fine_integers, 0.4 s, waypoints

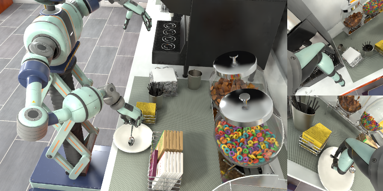R 449 -294 42, 0 -1 -100, 100 -2 0, 0, tips 18 37 106, 19 54 107, 6 44 68, -10 41 60. L 421 98 321, 1 0 -100, -100 0 -1, 96, tips 15 12 123, 21 -106 124, 4 -106 125, -13 -107 122. Camera 591 -1174 947, -8 77 -64, 99 11 0
44877,-29408,4199,22419,21976,-142,0,1757,3683,10613,1890,5450,10740,606,4373,6792,-1007,4117,6046,42093,9836,32064,-22184,22194,-63,9600,1501,1199,12308,2111,-10568,12423,397,-10621,12529,-1256,-10690,12155

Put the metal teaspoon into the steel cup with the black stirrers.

41675,-26801,12228,23086,23890,2178,0,1759,3951,10471,1980,5222,10593,604,4317,7022,-1007,4117,6246,42028,9839,32087,-22182,22190,-70,9600,1501,1196,12309,2112,-10564,12425,398,-10617,12530,-1256,-10691,12154
